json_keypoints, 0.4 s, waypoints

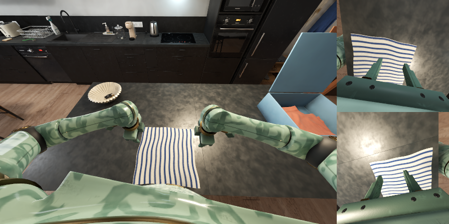R 368 -98 206, 13 1 -99, -99 -10 -13, 56. L 337 210 205, 14 2 -99, 98 11 14, 56. Base. Head 10 50. Camera 90 14 713, 63 11 -77, 17 -99 0
{"right": {"points": [351.5, -99.4, 324.6, 404.9, -94.1, 210.8, 330.2, -101.9, 200.6]}, "left": {"points": [320.1, 207.9, 323.9, 374.2, 214.3, 210.4, 299.4, 206.0, 199.8]}, "base": [0.0, 0.0, 0.000], "head": [0.172, 0.872]}

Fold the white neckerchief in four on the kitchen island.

{"right": {"points": [351.7, -99.7, 324.5, 405.2, -94.4, 210.7, 330.4, -102.1, 200.5]}, "left": {"points": [320.3, 207.6, 323.9, 374.3, 214.0, 210.4, 299.6, 205.7, 199.8]}, "base": [-1.8, 21.1, -0.003]}
